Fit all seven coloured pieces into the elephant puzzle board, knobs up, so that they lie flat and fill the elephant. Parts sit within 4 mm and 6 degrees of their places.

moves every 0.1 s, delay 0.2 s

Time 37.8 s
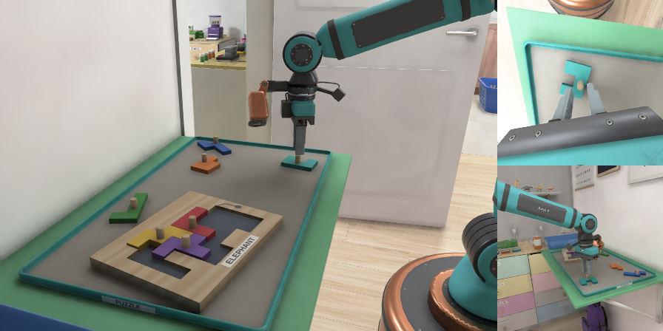C524 R529597483500600500503500400027

R500515500
R501513500
R501508500
hold
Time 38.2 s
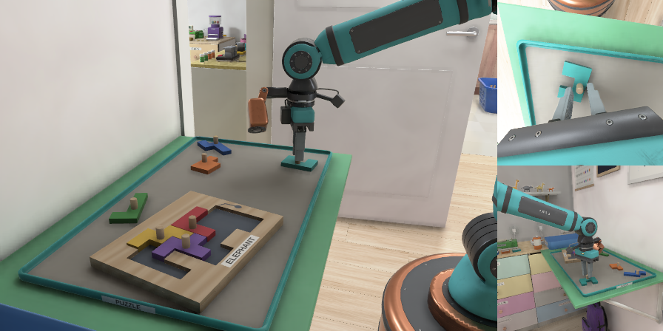C524 R529601482500600500503500400027

hold
hold
R501499500500500500473
hold
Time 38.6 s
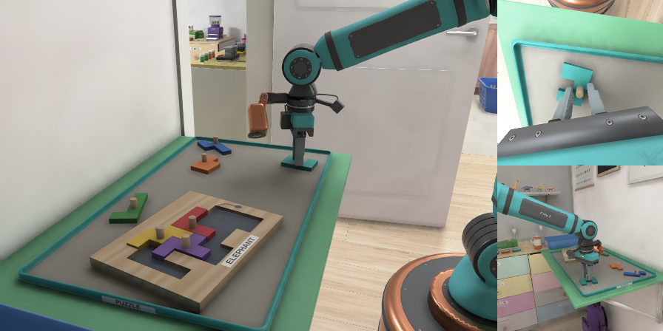C524 R529604482500600500503500400027

hold
hold
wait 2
R500494498500501501500
R498488495500503501500
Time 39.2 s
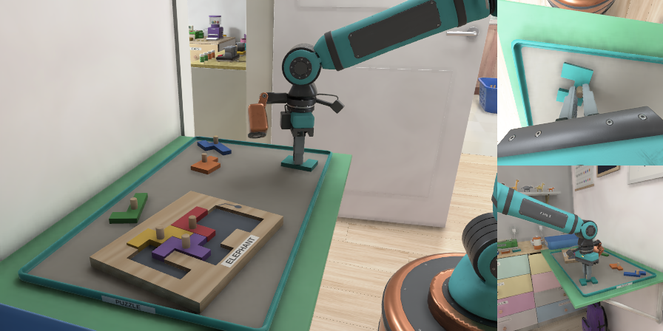C524 R529604482500600500503500400012

R493480489500507500500
R488476482500512500500
R482477475500517500500
R480481469500521500500
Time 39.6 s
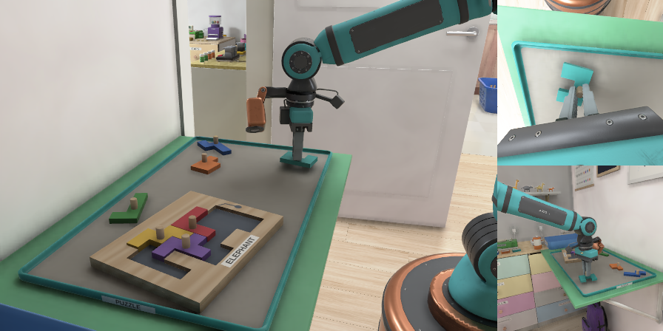C524 R528601481500600500500500400012

R478488467499522500500
R477494467499523500500
R477498467499523501500
R477499467500523501500
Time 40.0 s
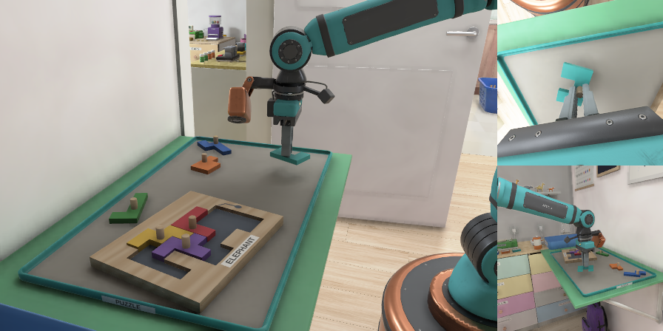C524 R520593469500600500472500404012

R478499467500523501500
R478499467500523500500
R477499467499523500500
R477499467499523500500
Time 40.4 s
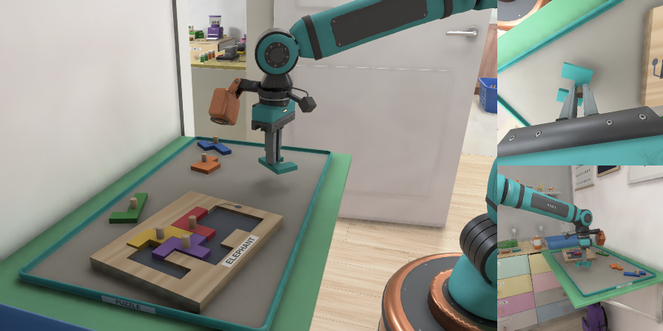C524 R511594457500600500445500416012

R477499467499523500500
R478499467500523500500
R478499467500522500500
R478499467500522500500
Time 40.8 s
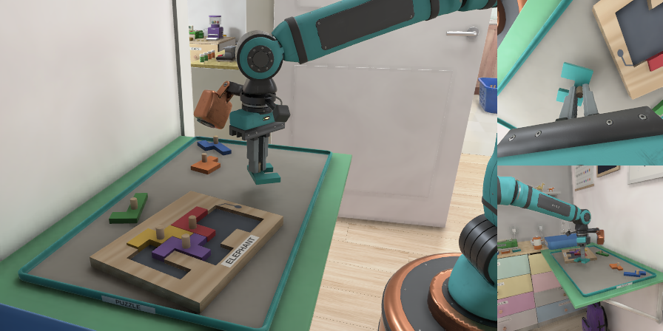C524 R503594447500600500426500433012

R477498468499523501500
R478499467499523501500
R478499468499523500500
R478499467500522500500
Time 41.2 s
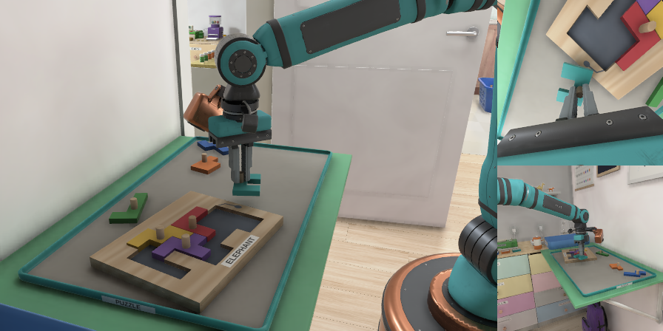C524 R495594435500600500410500457012

R478501469500522500500
R480503471500520500500
R484505478499516500500
R489506484499511500500
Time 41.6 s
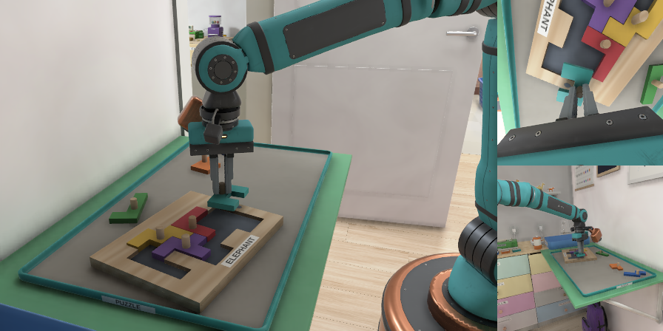C524 R485594421500600500401500488012

R495504492499507501500
R499502497500503500500
hold
hold
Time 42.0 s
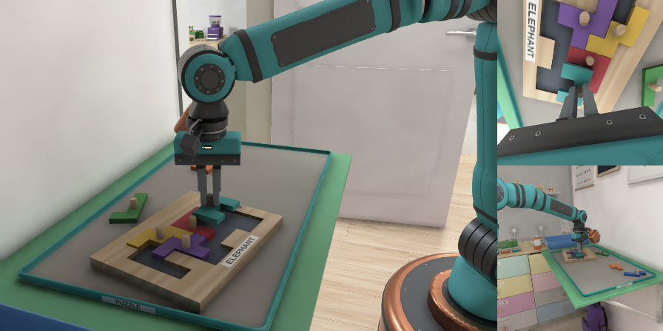C524 R481596416500600500400500502012

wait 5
R501498501
hold
hold
R501501501500500501500
R501504502
R501506501
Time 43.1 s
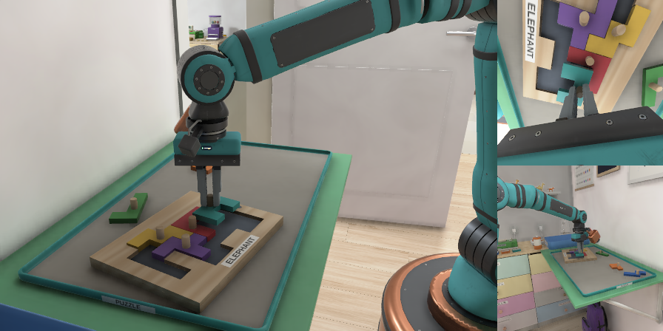C524 R481596416500600500400500502012

R500506501
R500504500
R500502500
hold
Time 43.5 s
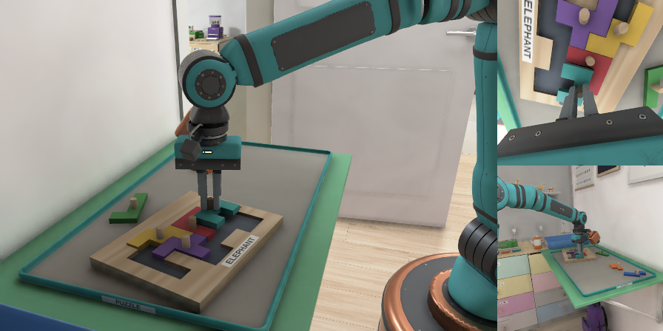C524 R481599416500600500400500502012

R501500500
R500501500
R500503501
R500503501
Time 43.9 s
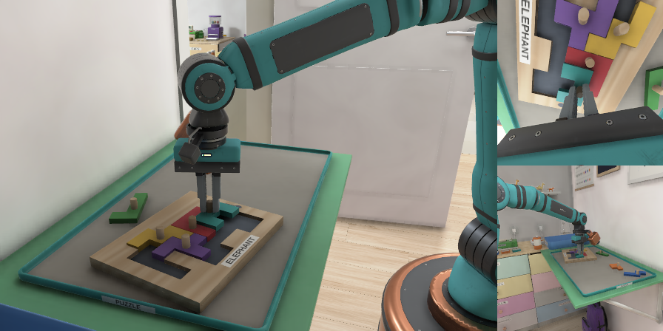C524 R481600416500600500400500502012

R500502501
hold
R501499501
R501499501
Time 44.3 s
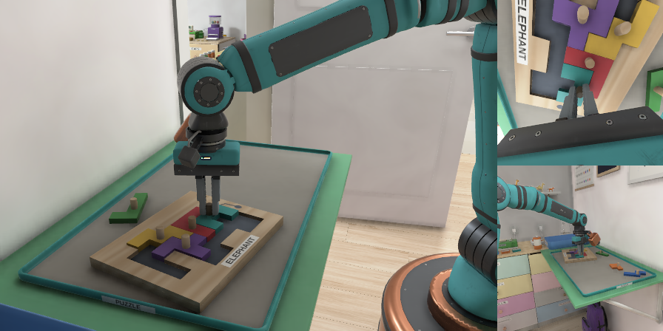C524 R481601416500600500400500502012

hold
hold
R501499501500500500515
hold
hold
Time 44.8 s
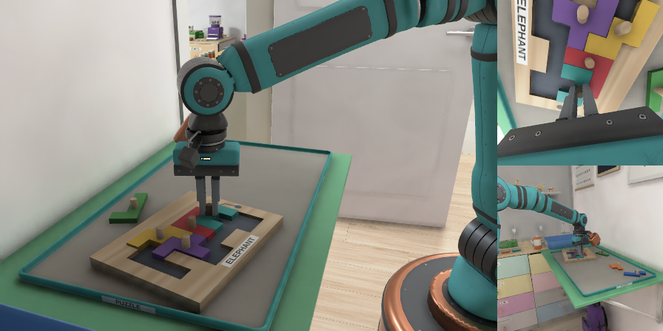C524 R481601416500600500400500502014

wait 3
R501493501
R501488501
R501480503
R501477506
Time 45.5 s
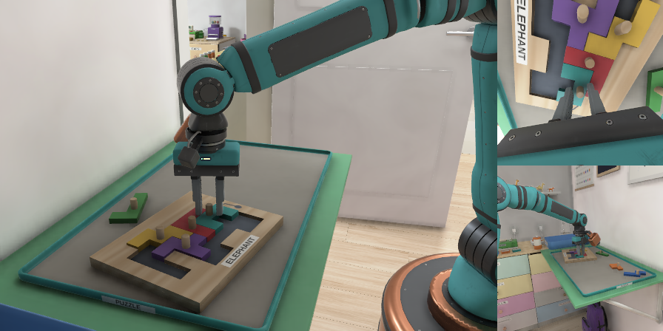C524 R481601416500600500400500502027

R500477515
R500482526
R499489541
R498494553
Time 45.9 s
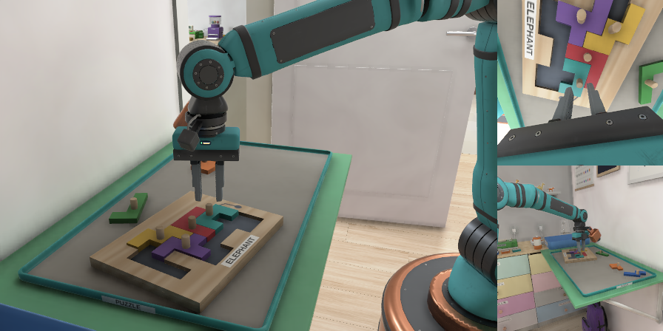C524 R481595417500600500400500502027

R498498562
R499499565
R499499567
R499498567
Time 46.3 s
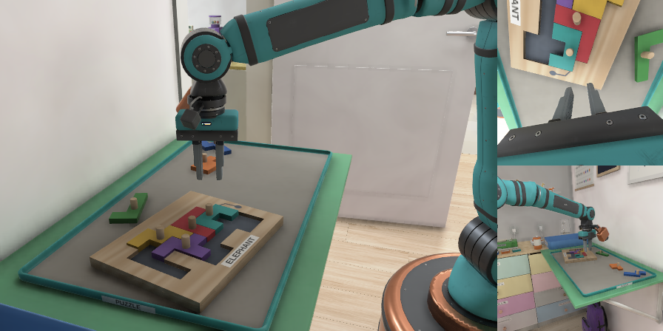C524 R480591435500600500400500502027

R498499567
R498499566
R498499567
R498499567
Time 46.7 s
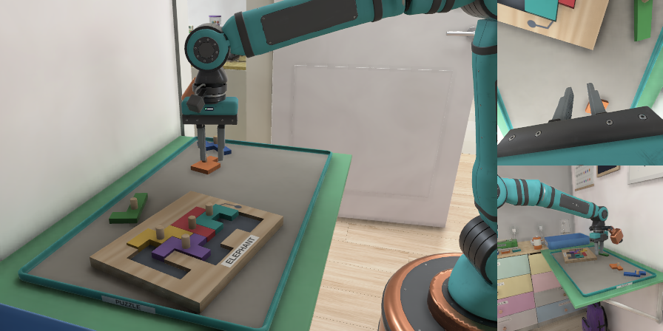C524 R479591459500600499400500502027

R499499567
R498499566
R498499566
R498501564
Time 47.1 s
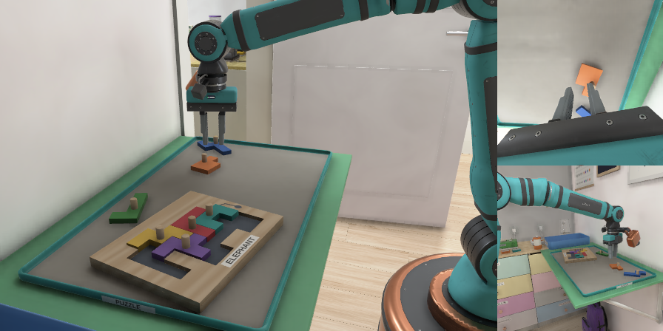C524 R478591483500600499400500502027

R499504558
R499508550
R499511536
R499511523
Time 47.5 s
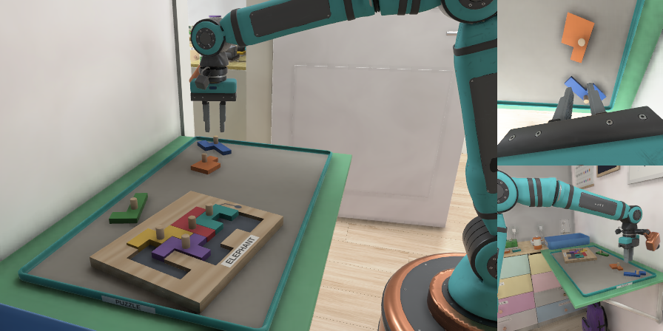C524 R477591504500600499400500502027

R500509511
R501505504
R501501500
hold
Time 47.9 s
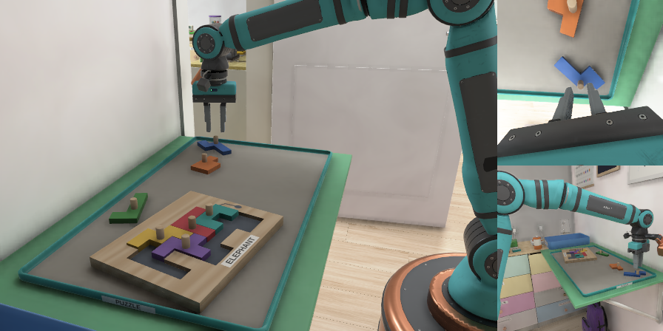C524 R477596517500600499400500502027

R500499499
hold
hold
hold
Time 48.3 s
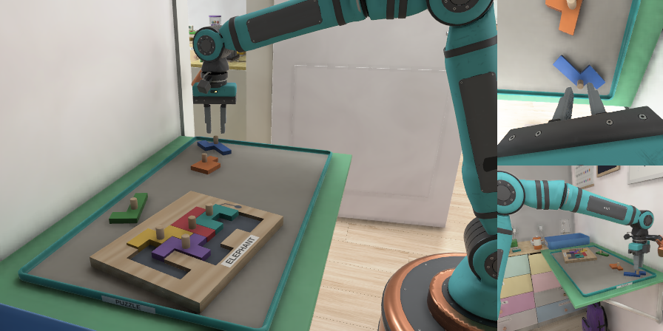C524 R477597518500600500400500502027

hold
R501498498
R501498497
hold
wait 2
